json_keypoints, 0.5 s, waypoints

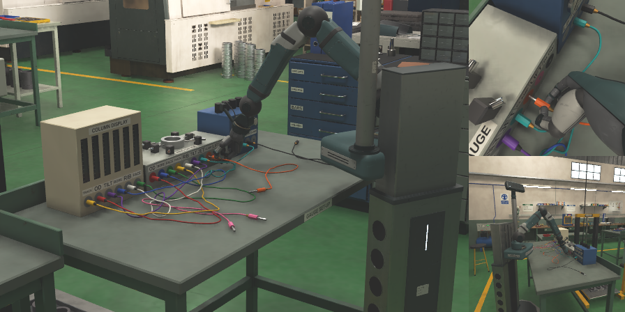R 492 381 30, 6 76 -64, 43 -60 -67, 0, tips 19 34 106, 18 54 110, 7 44 63. Base. Camera -1700 1440 767, 85 -44 -28, -46 -89 0
{"arm": {"points": [484.9, 289.2, 107.4, 488.0, 387.0, 37.1, 496.8, 374.8, 23.5], "thumb": [19.5, 33.9, 106.4], "index": [18.5, 54.1, 110.0], "middle": [6.8, 44.5, 62.7]}, "base": [0.0, 0.0, 0.000]}

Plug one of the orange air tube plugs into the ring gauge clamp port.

{"arm": {"points": [492.4, 293.5, 107.7, 496.3, 391.4, 37.7, 505.1, 379.4, 24.3], "thumb": [20.6, 54.3, 93.0], "index": [24.6, 29.1, 89.0]}, "base": [-0.1, 0.0, 0.000]}
